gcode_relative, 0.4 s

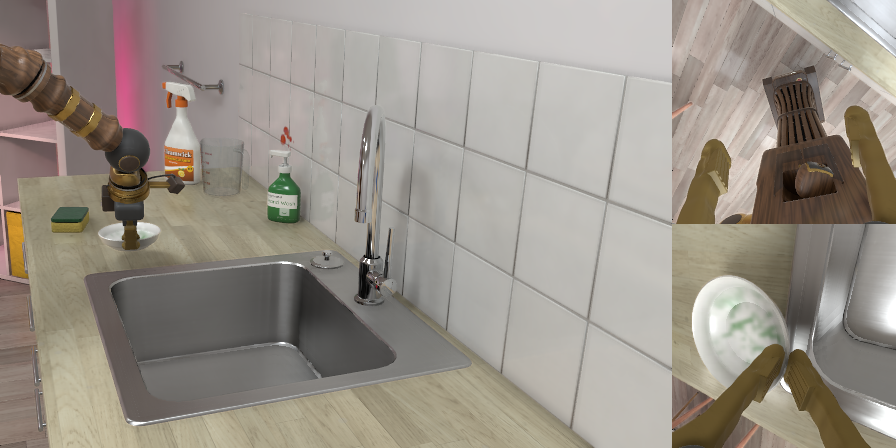R 633 -247 986, 38 26 -89, -74 -48 -46, 3. L 432 -11 1353, 0 0 -100, 0 -100 0, 100. Camera -490 -1005 1439, 91 30 -30, 32 -95 4

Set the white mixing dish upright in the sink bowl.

T1 G91 G1 X-13.3 Y-91.5 Z-2.1 A-0.2 B0.4 C-9.8 S0.4
